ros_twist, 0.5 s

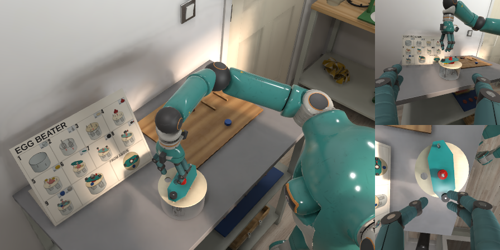R 525 -121 198, 0 0 -100, -78 62 0, 35, tips 0 -26 145, 12 26 147, -12 25 146. L 453 197 198, 36 -93 -7, -93 -37 0, 126, tips 0 75 145, 12 -74 147, -12 -74 147. Base. Camera 574 609 1170, -9 -69 -72, -99 14 0

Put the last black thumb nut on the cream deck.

right_twist: {linear: {x: -0.015, y: -0.230, z: -0.041}, angular: {x: 0.00, y: -0.01, z: 0.98}}
right_gripper: {position: 0.034}
right_thumb: {thumb_x: 0.000, thumb_y: 0.000, thumb_z: 0.000}
right_index: {index_x: 0.000, index_y: 0.000, index_z: 0.000}
right_middle: {middle_x: 0.000, middle_y: 0.000, middle_z: 0.000}
left_twist: {linear: {x: 0.000, y: 0.000, z: 0.000}, angular: {x: 0.00, y: 0.00, z: 0.00}}
left_gripper: {position: 0.126}
left_thumb: {thumb_x: 0.000, thumb_y: 0.000, thumb_z: 0.000}
left_index: {index_x: 0.000, index_y: 0.000, index_z: 0.000}
left_middle: {middle_x: 0.000, middle_y: 0.000, middle_z: 0.000}
cmd_vel: {linear: {x: 0.000, y: 0.000}, angular: {z: 0.000}}
